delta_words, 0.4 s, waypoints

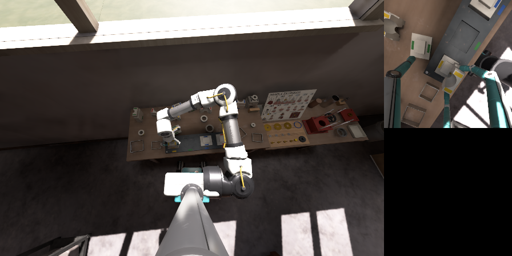R -152 945 250, 0 100 0, 10 0 -99, 112, tips 0 -101 198, 39 19 202, -39 18 202. Base. Camera 1060, 0 93 36, 100 0 0

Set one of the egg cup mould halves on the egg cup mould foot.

R down 14 tipaway 0 close 15i483497498m517496498 B500500500
